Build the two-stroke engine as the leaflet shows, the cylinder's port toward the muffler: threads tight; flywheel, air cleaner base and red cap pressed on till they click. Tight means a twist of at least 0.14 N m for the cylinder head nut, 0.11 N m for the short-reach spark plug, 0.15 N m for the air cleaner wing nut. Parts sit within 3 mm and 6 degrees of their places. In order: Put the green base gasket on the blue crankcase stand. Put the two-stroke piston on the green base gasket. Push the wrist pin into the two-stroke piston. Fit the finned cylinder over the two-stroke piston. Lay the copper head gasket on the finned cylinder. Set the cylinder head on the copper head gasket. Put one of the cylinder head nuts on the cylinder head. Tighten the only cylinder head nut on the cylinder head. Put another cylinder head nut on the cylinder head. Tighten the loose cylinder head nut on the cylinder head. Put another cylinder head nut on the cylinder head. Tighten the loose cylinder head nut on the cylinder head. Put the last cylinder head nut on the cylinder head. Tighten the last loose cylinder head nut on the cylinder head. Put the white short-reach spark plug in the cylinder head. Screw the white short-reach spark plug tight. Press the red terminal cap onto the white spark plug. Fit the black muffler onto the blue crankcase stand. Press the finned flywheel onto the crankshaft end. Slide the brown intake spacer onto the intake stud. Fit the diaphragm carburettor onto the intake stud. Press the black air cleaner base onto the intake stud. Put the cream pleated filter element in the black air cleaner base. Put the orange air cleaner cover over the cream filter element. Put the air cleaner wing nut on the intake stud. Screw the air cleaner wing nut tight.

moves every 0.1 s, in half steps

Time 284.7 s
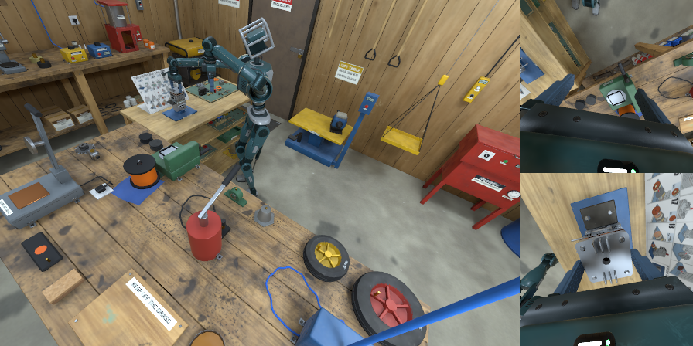C544 R359711678500600500419500558084e418664724 L449641557500600500525500403110e515620543

R500510500
hold
R500502500
hold
hold
R500502500500500500516
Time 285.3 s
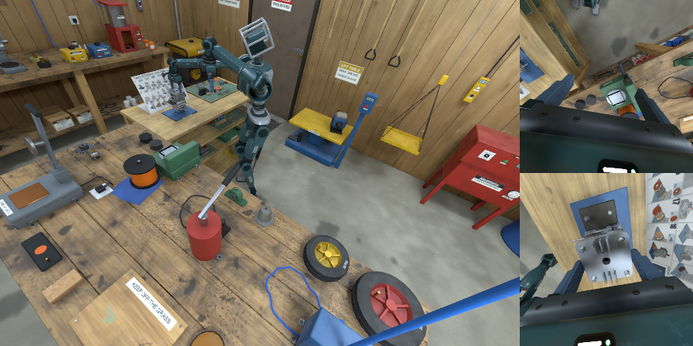C544 R359712678500600500419500559084e418665724 L449641557500600500525500403110e515620543

hold
hold
hold
hold
hold
R502472501
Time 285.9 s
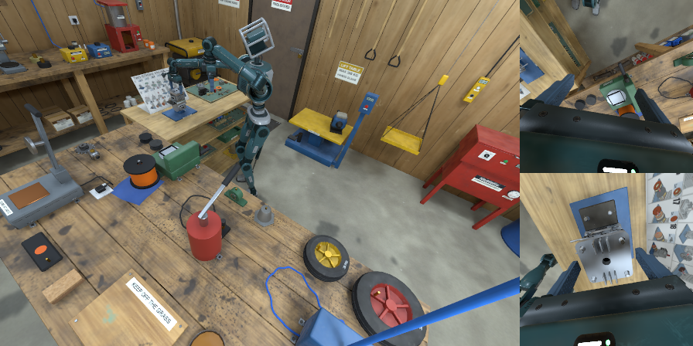C544 R359712678500600500419500559100e418665724 L449641557500600500525500403110e515620543

R501448503
R500446508
R501462523
R500482554
R500500586
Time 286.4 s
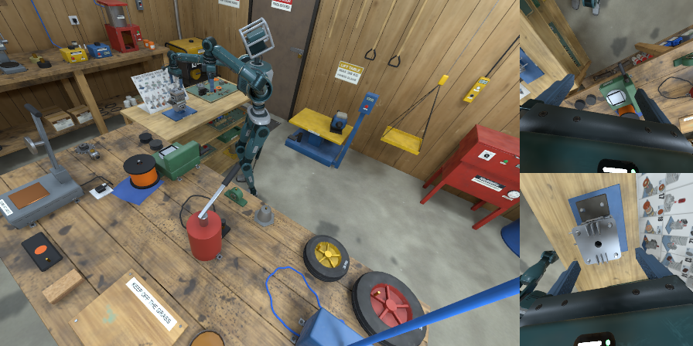C544 R359702687500600500419500559100e418660728 L449641557500600500525500403110e515620543

R503516610
R504522621500500500460
R505528623500500500460
R505530623501500498460
R507532624501500498460
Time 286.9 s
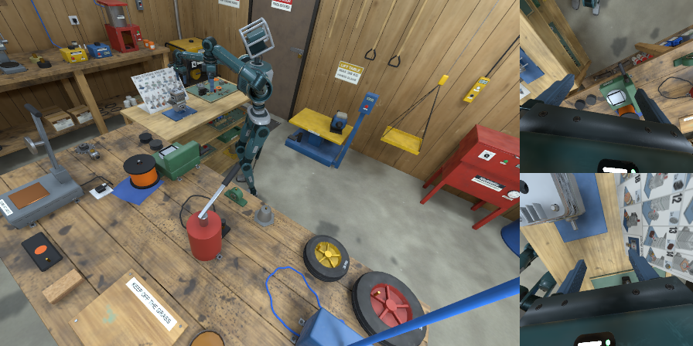C544 R360709719500600500419500558072e425664752 L449641557500600500525500403110e515620543

R510534623500502500460
R512534621500504500460
R517536621500506500467
R518536621500508500500
R520536622500510500500
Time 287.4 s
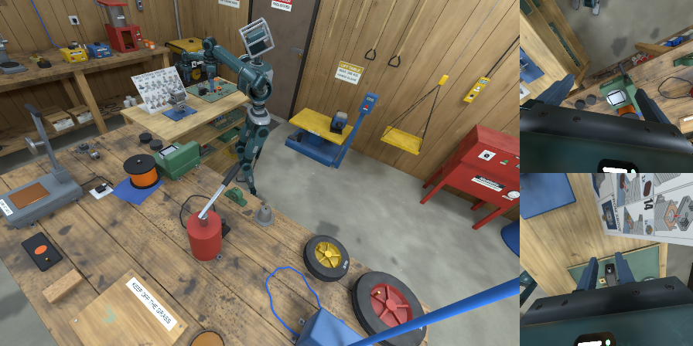C544 R364718752500600500422500562027e436667770 L449641557500600500525500403110e515620543

R523538620500512500500
R526538617500512500500
R530536617500512500500
R534536618500510500500
R539536615500510500500
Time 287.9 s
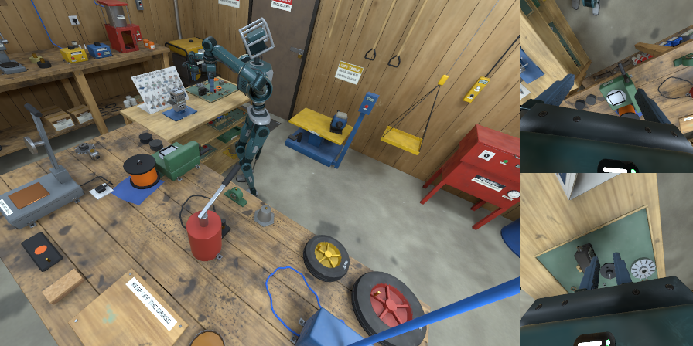C544 R372728784500600500429501570026e446669780 L449641557500600500525500403110e515620543

R542536614499508502500
R549536612501506503500
R553534611502504501500
R561532607
R566530605
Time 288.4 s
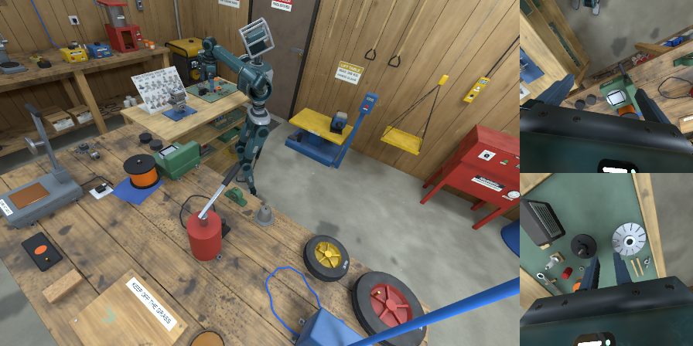C544 R387737814500600500432500573026e455669786 L449641557500600500525500403110e515620543

R573528601
R579526596
R585522590
R591520583
R599516577
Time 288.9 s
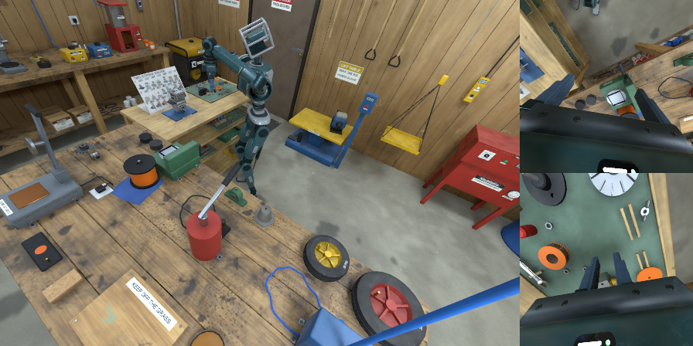C544 R410744838500600500432500573026e464668791 L449641557500600500525500403110e515620543

R606512569
R613508561
R614506551
R608502538
R599502525
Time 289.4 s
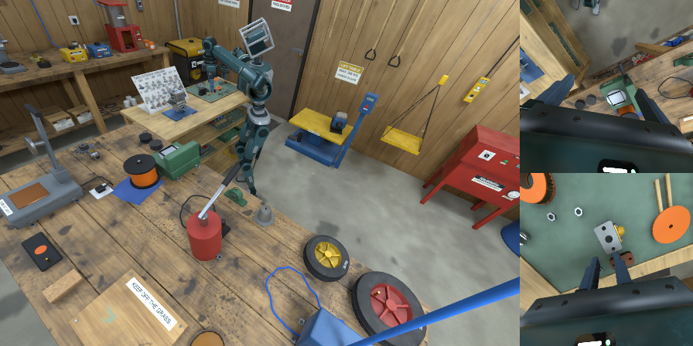C544 R440745852500600500431500573026e476658796 L449641557500600500525500403110e515620543

R577508514e530472505
R552512508500502500500
R525508501
hold
hold
hold
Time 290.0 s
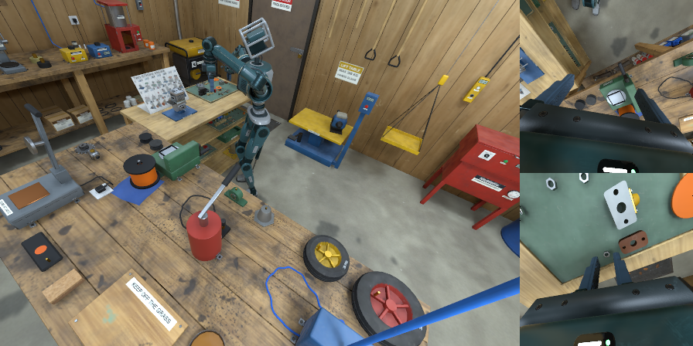C544 R449747853500600500432500573026e481654797 L449641557500600500525500403110e515620543

hold
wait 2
R506510506500496500500
R513518511500494500500
R512528508501494498500
R505534504
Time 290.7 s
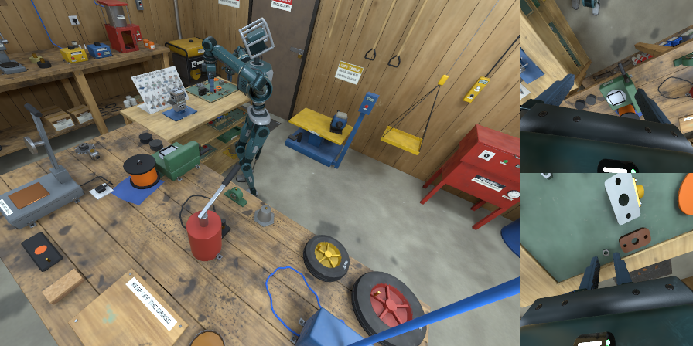C544 R451750855501600500430500571026e479657796 L449641557500600500525500403110e515620543

R500538500
R500536500
R500526500
R500514500
hold
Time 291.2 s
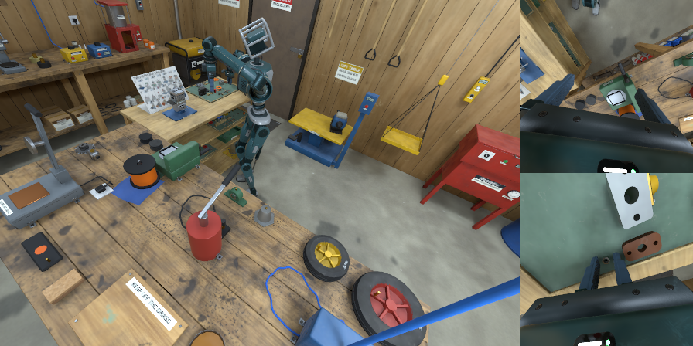C544 R451758855501600500429500571026e476664796 L449641557500600500525500403110e515620543

hold
R500500500500500500475
hold
hold
hold
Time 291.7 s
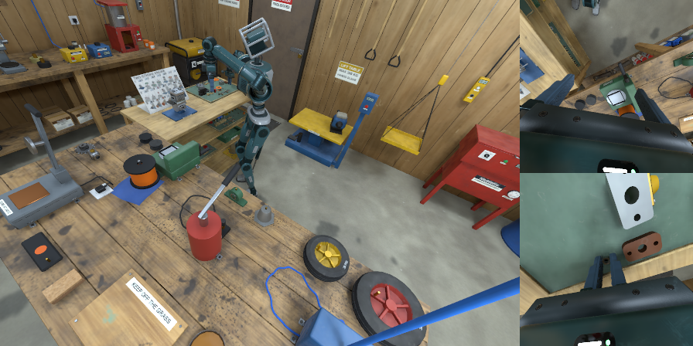C544 R451758855501600500429500571014e476664796 L449641557500600500525500403110e515620543

hold
hold
R500476500
R494450498
R473440494
R445446481
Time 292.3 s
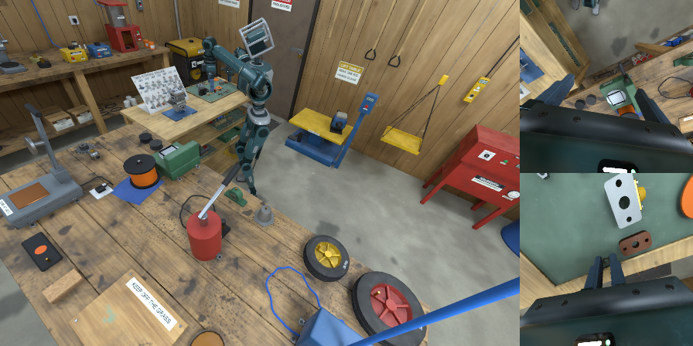C544 R449750854501600501429500571014e479657796 L449641557500600500525500403110e515620543

R419452464500492500500
R405456449500482500500
R401460435500474500500
R406464426500468500500
R413466416500462500500
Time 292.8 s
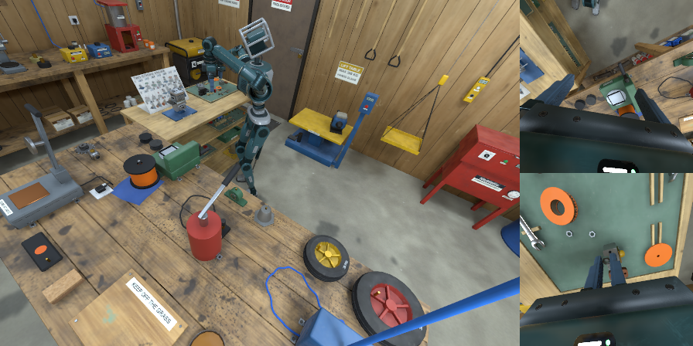C544 R425738840501600501418500557014e479654796 L449641557500600500525500403110e515620543

R420468408497460501500
R429468400497456501500
R434468395498452499500
R439468393500450500500
R446468391500448500500
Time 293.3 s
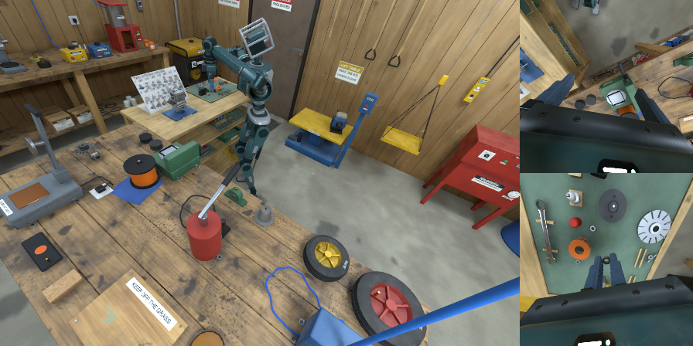C544 R406729813501600501402501518014e476656796 L449641557500600500525500403110e515620543

R451468388498446499500
R456468388498444499500
R459468384498444499500
R463468384498444499500
R466468382498442499500
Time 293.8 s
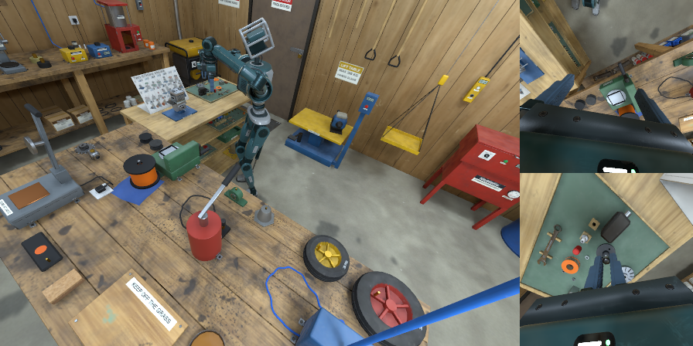C544 R394721782501600500406501467014e468664793 L449641557500600500525500403110e515620543

R468468381500442500500e445530474
R470470382500444500500e439530466
R472468382499444502500
R475472381498446499500
R473470378500448500500
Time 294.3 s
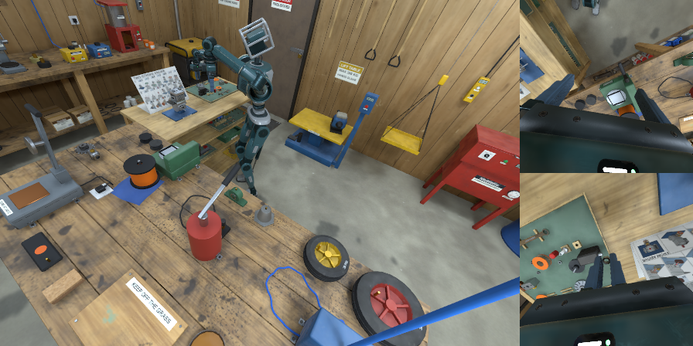C544 R386712750501600500435500424014e451672783 L449641557500600500525500403110e515620543

R475470379500452500500e431510440
R475472379499454502500e431486439
R477472380499458502500e436470438
R475474379498460499500e436462430
R473476378498464499500e441462423
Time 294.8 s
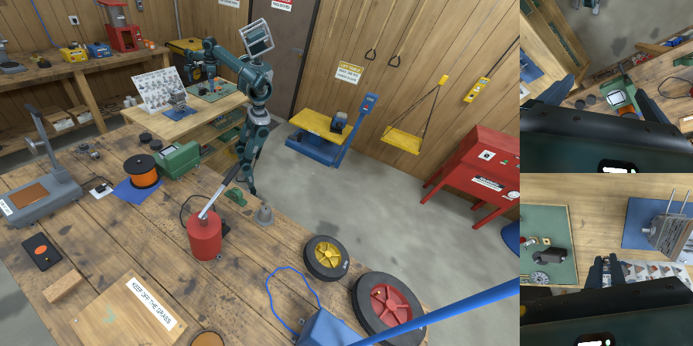C544 R379705717501600500472500404014e433669766 L449641557500600500525500403110e514620543

R473478380499470502500e444468413
R472482382499478502500e450484405
R469488385500484500500e458490399
R470498402
R473510425499498502500
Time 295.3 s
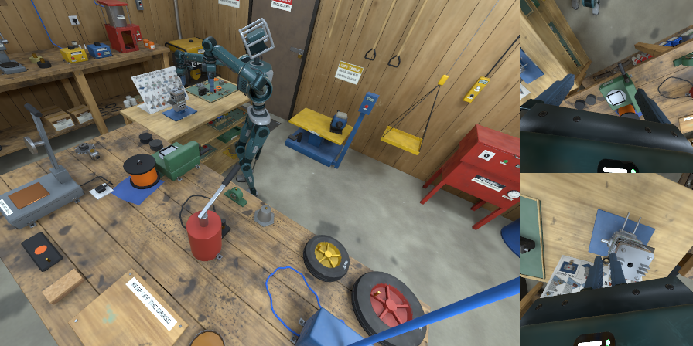C544 R371701687501600500491501400014e420663740 L449641557500600500525500403110e514620543

R482522457
R491530481
R495522494
hold
hold
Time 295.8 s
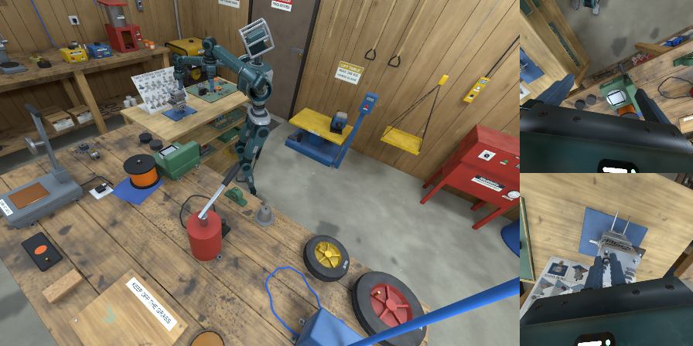C544 R369706680500600500491500400014e419665734 L449641557500600500525500403110e514620544

R501500503
hold
hold
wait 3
R503502499
R505504497
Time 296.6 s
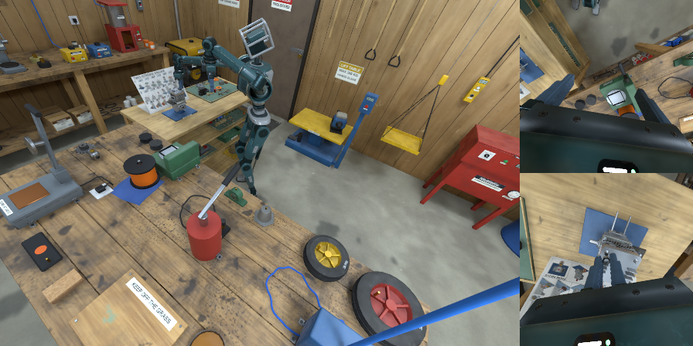C544 R369706681500600500491500400014e419665735 L449641557500600500525500403110e514620543

R507506498
R505508497
R501510498
R500510500
R500508500
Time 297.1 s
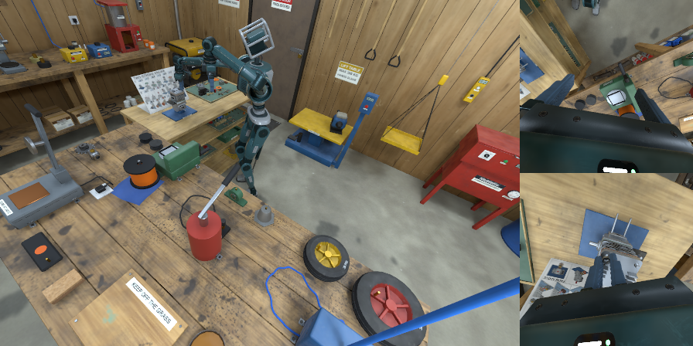C544 R370708680500600500491500400014e419666735 L449641557500600500525500403110e514620543

R500508500
R500508500
R500506500
hold
hold
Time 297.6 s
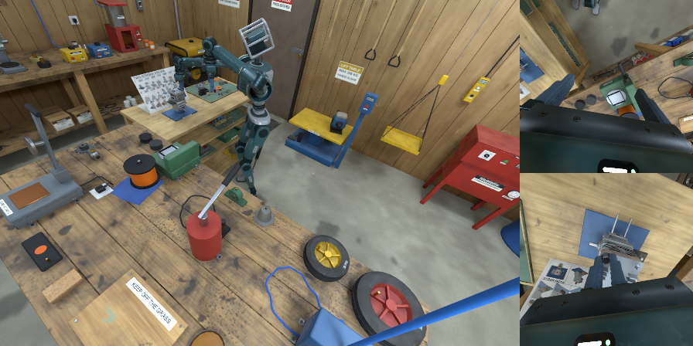C544 R370709680500600500491500400014e419667735 L449641557500600500525500403110e514620543

R498504499500546500500
R498502499500592500500
R498502499500608500500
R498502499500608500500
R498502499500610500500
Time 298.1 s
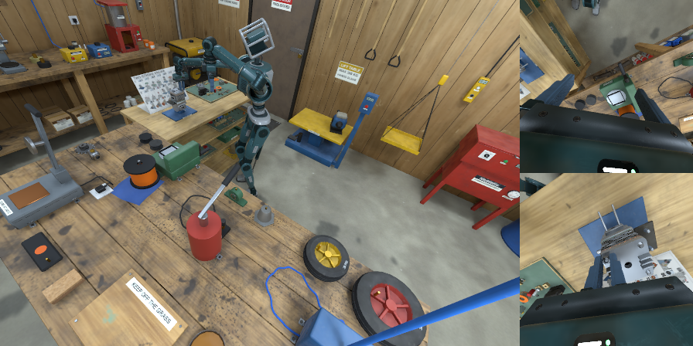C544 R370709680500600500420500439014e419667735 L449641557500600500525500403110e514620543

R498502499500610500500
R498502499500610500500
R498502499498610499500
R498502499498610499500
R498502499500608500500
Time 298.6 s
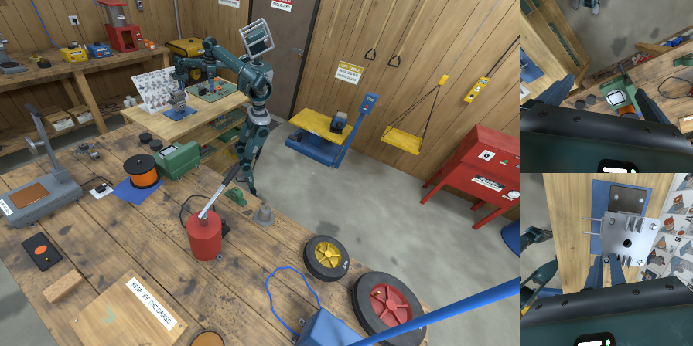C544 R370709680500600500407500536014e420669734 L449641557500600500525500403110e514620543

R500502500500608500500e501514496
R500502500500610500500
R500502500500610500500
R500502500500610500500e498496499
R500504500500608500500
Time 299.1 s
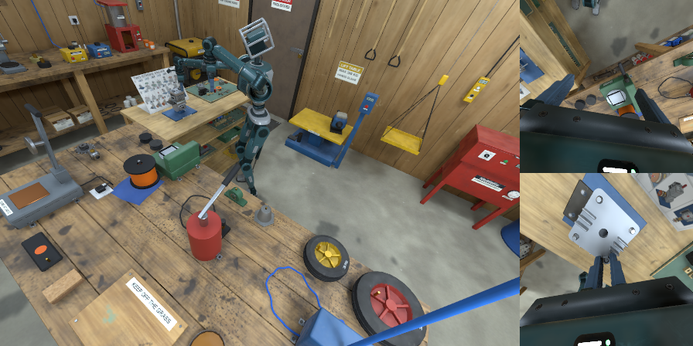C544 R370709680500600500481500598014e420671734 L449641557500600500525500403110e515620543

R500504500500608500500
R500504500500610500500
R500504500498610499500e498500499
R500504500498610499500e497494501
R500504500498608499500
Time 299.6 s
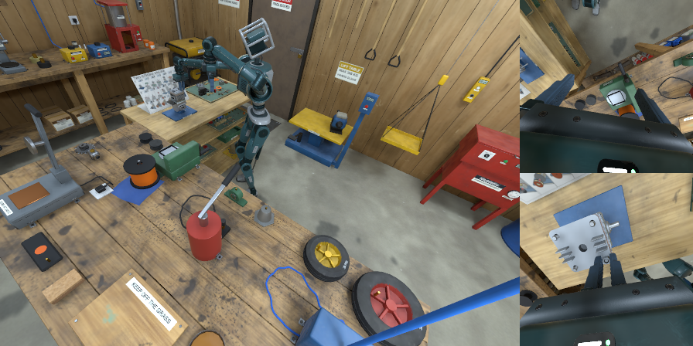C544 R370709680500600500574500568014e420671734 L449641557500600500525500403110e514620543

R500504500500608500500
R500504500501602498500
R500504500501564498500
R500502500500524500500
hold
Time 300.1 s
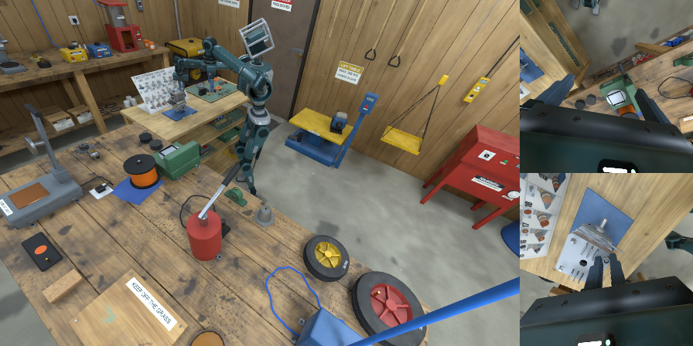C544 R370709680500600500599500515014e420672733 L449641557500600500525500403110e514620543

hold
R500502500500500500510
hold
R498500499
R496490499
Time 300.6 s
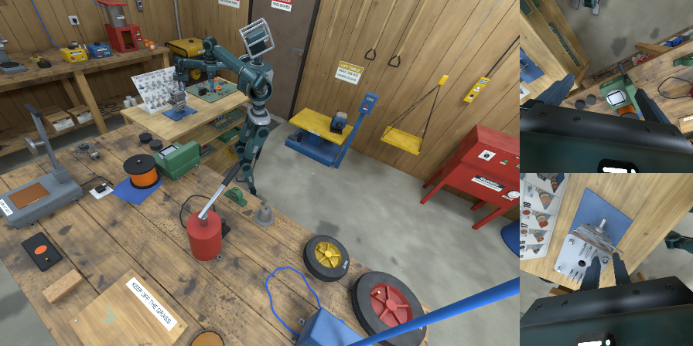C544 R370710680501600501599499515023e420672733 L449641557500600500525500403110e515620543

R496482499500492500500e497478501
R496482499499452502492e498470508
R497490501499412502496
R499496502500390500500
R499498502500388500500
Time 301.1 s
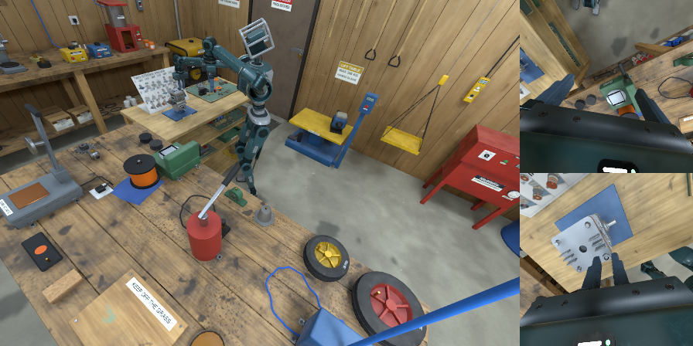C544 R370707680500600500570500572020e419667734 L449641557500600500525500403110e514620543

R500500500500388500500
R501500498500386500500
R500500500500386500500
R500500500500388500500
R500500500500388500500
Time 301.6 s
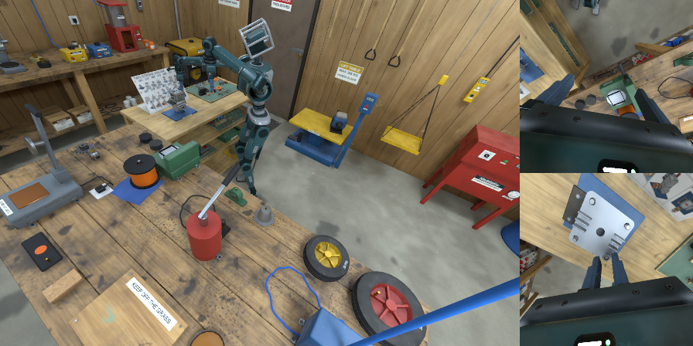C544 R370707680500600500473500596020e419665735 L449641557500600500525500403110e514620543

R500500500500386500500
R500500500498386499500
R500500500498388499500
R500500500500388500500
R500500500499388502500
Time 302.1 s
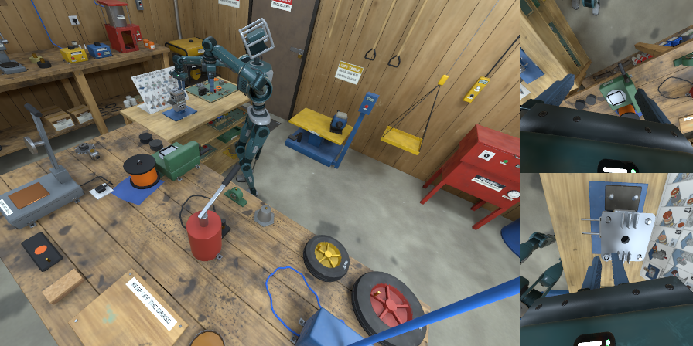C544 R370707680500600500403500525020e419664735 L449641557500600500525500403110e514620543

R500500500499388502500
R500500500500386500500
R498500499500386500500
R498500499500388500500
R500500500500388500500
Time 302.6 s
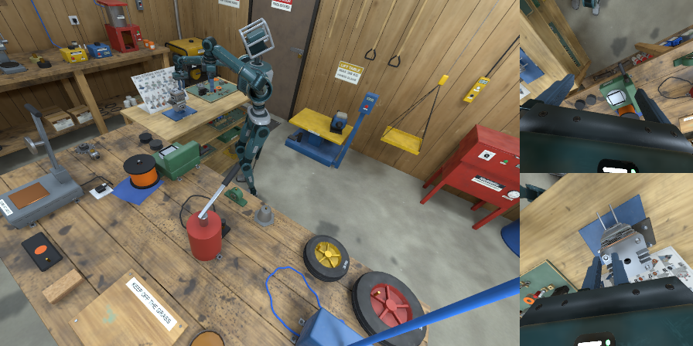C544 R370707680500600500430500428020e419663736 L449641557500600500525500403110e514620543

R502502501500394500500
R500510500500434500500
R500516500500476500500
R500514500
hold
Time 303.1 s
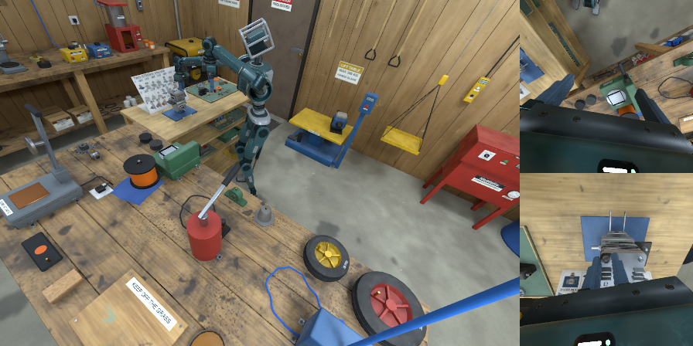C544 R370709680500600500464500407020e419663736 L449641557500600500525500403110e514620543

hold
hold
R500500500500500500481
hold
hold
hold
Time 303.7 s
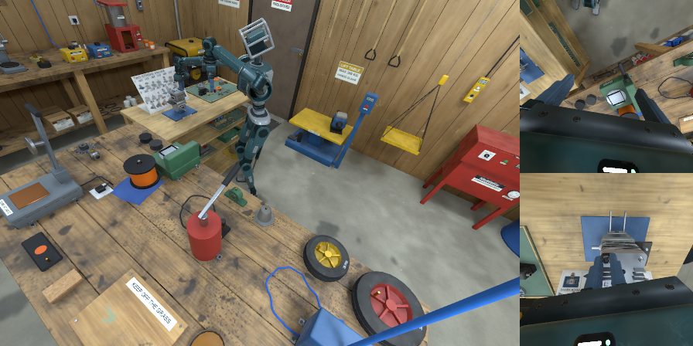C544 R370709680500600500464500407014e419663736 L449641557500600500525500403110e514620543

R500500500500524500500
R500500500500570500500
R500500500500602500500
R500500500500610500500
R500500500500612500500
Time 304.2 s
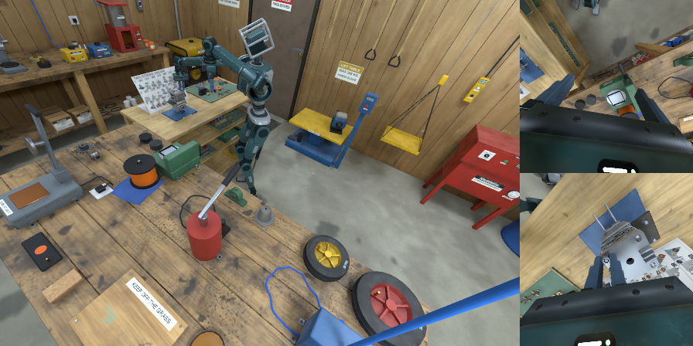C544 R370709680500600500410500456014e419664736 L449641557500600500525500403110e514620543

R500500500500612500500
R500500500500612500500
R500500500500612500500
R500500500500612500500
R500500500500614500500
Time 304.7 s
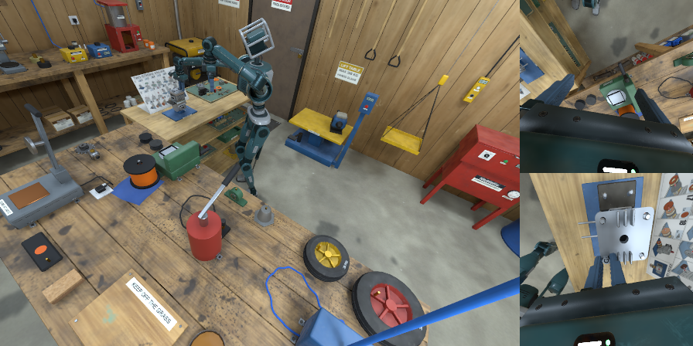C544 R370709680500600500417500556014e419665736 L449641557500600500525500403110e514620543

R500500500500614500500
R500500500498612499500
R500500500498612499500
R500500500500612500500
R500500500501612498500
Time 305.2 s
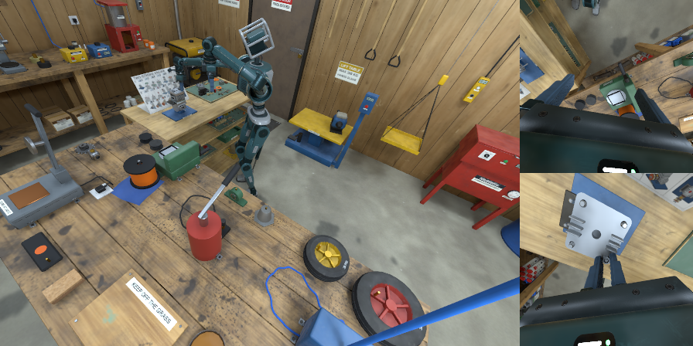C544 R370710680500600500506500600014e420667735 L449641557500600500525500403110e514620543

R500500500499614497500
R500500500500614500500
R500500500500612500500
R500500500500612500500
R500500500500612500500
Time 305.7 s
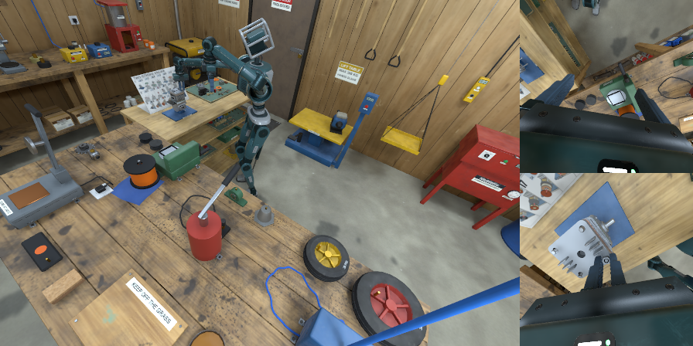C544 R370710680500600500590500544014e420668735 L449641557500600500525500403110e514620543

R500500500500588500500e500514494
R500500500500544500500
hold
hold
R500500500500500500510
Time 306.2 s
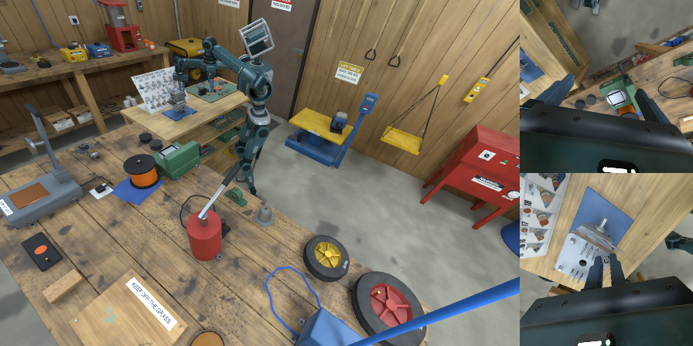C544 R370710680500600500599500516014e420670734 L449641557500600500525500403110e514620543

hold
R500498500
R496490501
R496482501500492500500
R497482501500454500492
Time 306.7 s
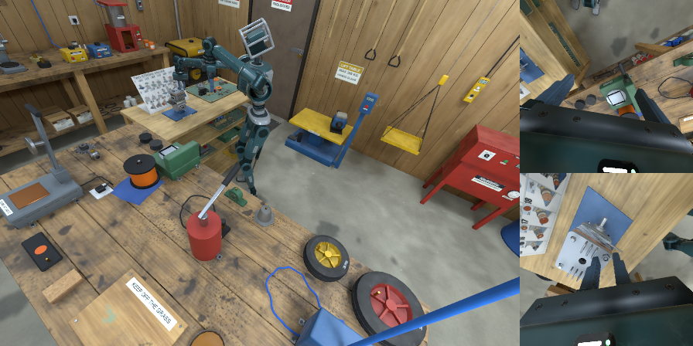C544 R370708680501600500598499522023e420669734 L449641557500600500525500403110e515620543

R497490501499412502496
R500498500499390502500
R500500500500388500500
R500500500500388500500
R500500500500386500500
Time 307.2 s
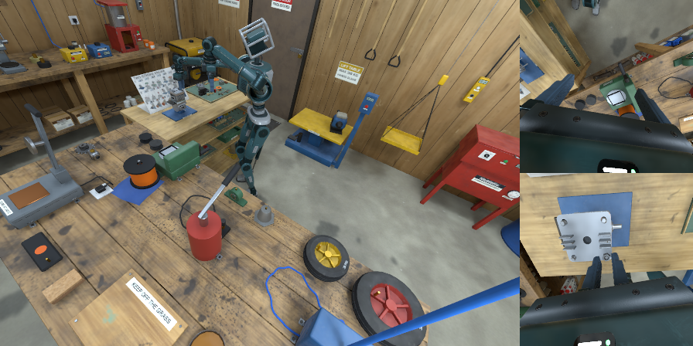C544 R370707680501600500534500594019e419667734 L449641557500600500525500403110e514620543

R500500500499386502500
R500500500499388502500
R500500500500388500500
R500500500500388500500
R500500500500386500500
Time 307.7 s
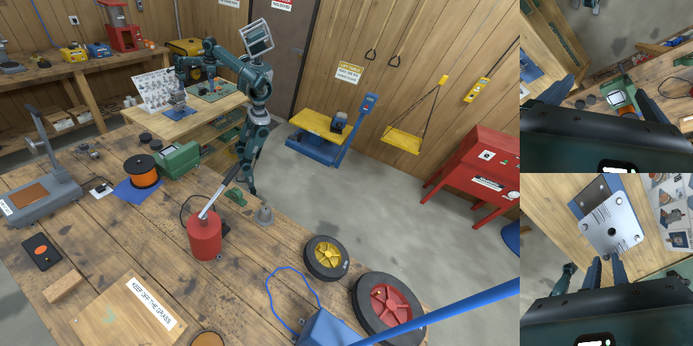C544 R370707680500600500435500576019e419665735 L449641557500600500525500403110e514620543

R500500500500386500500
R500500500500388500500
R500500500500388500500
R500500500500388500500
R500500500500386500500
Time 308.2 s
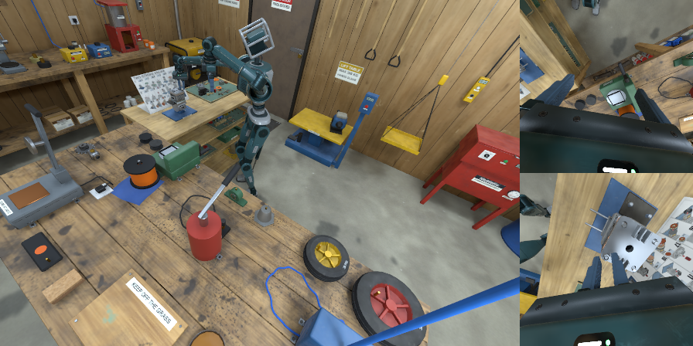C544 R370707680500600500402500482019e419664735 L449641557500600500525500403110e514620543

R500500500500388500500
R500500500500388500500
R500500500500386500500
R500502500498394499500
R500510500500434500500
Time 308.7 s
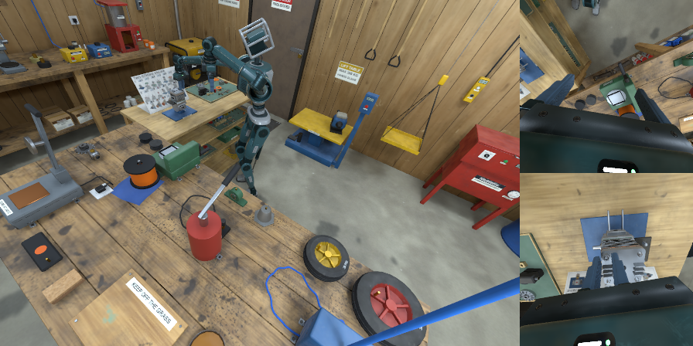C544 R370707680500600500461500408019e419663736 L449641557500600500525500403110e514620543

R500518500500476500500
R500514500
R500506500
hold
hold
R500500500500500500481
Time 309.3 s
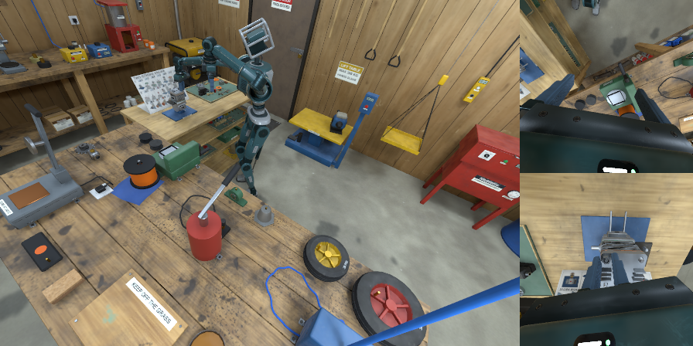C544 R370710680500600500465500406019e419664736 L449641557500600500525500403110e514620543

hold
hold
hold
R500500500500508500500
R500500500500546500500
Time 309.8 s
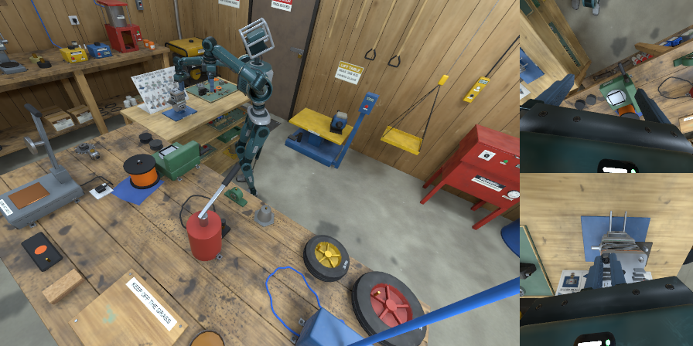C544 R370710680500600500463500407014e419664736 L449641557500600500525500403110e514620543

R500500500500588500500
R500500500500608500500
R500500500500612500500
R500500500500614500500
R500500500500614500500
